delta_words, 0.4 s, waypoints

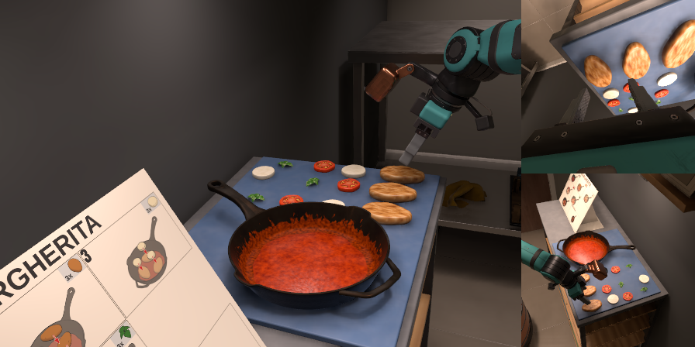R 271 428 923, -39 89 22, -50 0 -87, 68. Camera 518, -4 44 90, 100 8 0

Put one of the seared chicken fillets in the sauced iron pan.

R right 3 down 29 away 28 tipaway 2 ccw 1 tipleft 3
